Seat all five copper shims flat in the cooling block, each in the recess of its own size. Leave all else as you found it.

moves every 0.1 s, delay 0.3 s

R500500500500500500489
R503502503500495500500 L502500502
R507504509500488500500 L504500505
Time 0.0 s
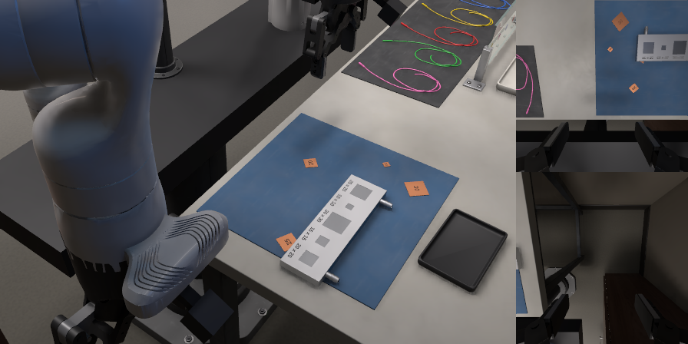C543 R477614317500600500442500419085e461502387 L533616436500600500442500419085e535503507

R513507516500483500500 L507500510
R518509522500482500500 L509500513
R522511526500482500500 L511500515
R522511527499482500500 L511499516
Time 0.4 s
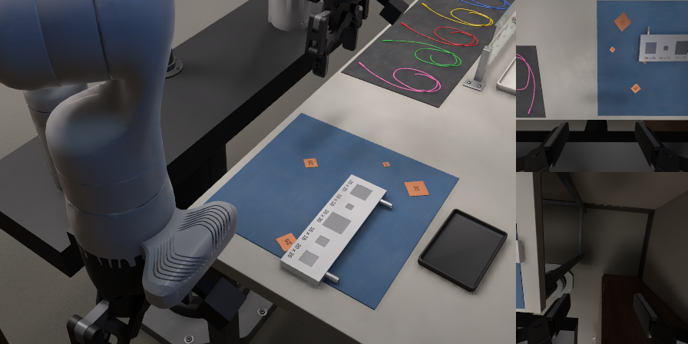C543 R479616320500600500452500412077e461501388 L534616438500600500442500419085e536502508

R522511527499482500500 L511500516
R522511527500482500500 L511500515
R522511527500482500500 L511500515
R522511527500482500500 L511499515
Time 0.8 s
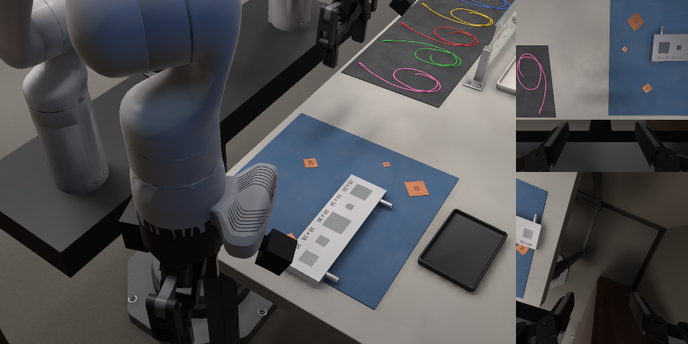C543 R488621331500600500478500402074e462500392 L538616445500600500442500419085e537500513

R523511526500482500500 L511500516
R523512526500482500500 L511501516
R523512527500482500500 L511499515
R522511527500482500500 L511500515
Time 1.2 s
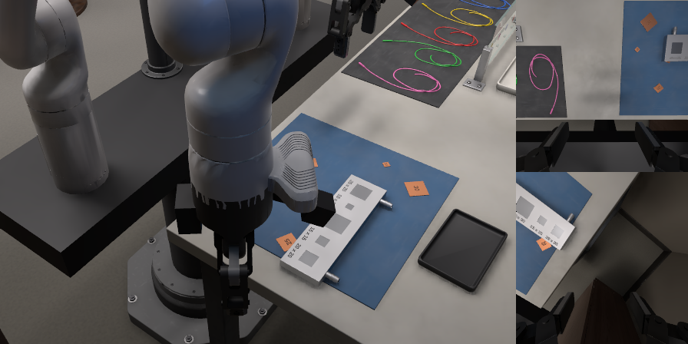C543 R497625342500600500502500400074e463499396 L543616450500600500442500419085e539498519

R522511527500482500500 L511500515
R523511526500482500500 L511500515
R523512527500482500500 L511500516
R524512527500482499500 L511500516
